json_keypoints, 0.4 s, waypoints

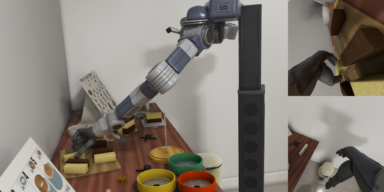R 319 -404 347, 12 5 -99, 29 -96 -2, 96, tips 15 -12 123, 21 106 124, 4 106 125, -13 107 122, -28 104 102. L 575 444 38, 51 58 -64, -75 66 0, 37, tips 15 -20 124, 24 -73 125, 6 -73 125, -10 -40 66, -21 -39 59. Base. Camera -161 1474 515, 36 -91 -20, -93 -35 -7
{"right": {"points": [305.0, -410.4, 465.7, 302.3, -348.7, 347.5, 335.8, -459.8, 345.8], "thumb": [14.9, -12.1, 123.1], "index": [21.1, 105.6, 124.2], "middle": [3.9, 106.3, 125.3], "ring": [-12.6, 106.7, 121.6], "little": [-28.2, 104.4, 102.2]}, "left": {"points": [514.1, 374.8, 115.4, 553.3, 462.9, 38.4, 596.3, 424.9, 38.3], "thumb": [14.8, -20.5, 124.2], "index": [23.6, -72.8, 125.2], "middle": [6.5, -72.9, 125.0], "ring": [-9.7, -40.2, 66.3], "little": [-21.2, -39.4, 59.3]}, "base": [0.0, 0.0, 0.000]}

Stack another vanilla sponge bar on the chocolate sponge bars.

{"right": {"points": [304.8, -411.0, 465.3, 302.2, -349.4, 347.1, 335.7, -460.4, 345.4], "thumb": [14.9, -12.0, 123.1]}, "left": {"points": [513.6, 375.1, 110.0, 557.8, 458.5, 32.6, 591.7, 428.6, 32.8], "thumb": [14.9, -26.5, 124.2], "index": [23.6, -65.0, 125.2], "middle": [6.5, -65.1, 125.0], "ring": [-9.7, -40.3, 66.3], "little": [-21.0, -39.3, 59.3]}, "base": [-0.6, 0.3, 0.000]}
